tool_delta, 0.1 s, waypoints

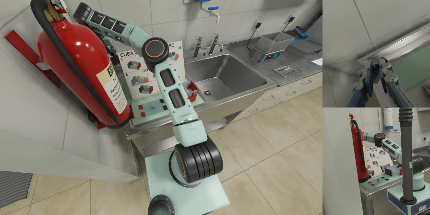R -327 370 719, -6 82 57, 99 -1 13, 13. Base. Camera 582, 0 81 58, 100 0 0

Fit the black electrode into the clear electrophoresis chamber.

R497511424529504461487 B500500500
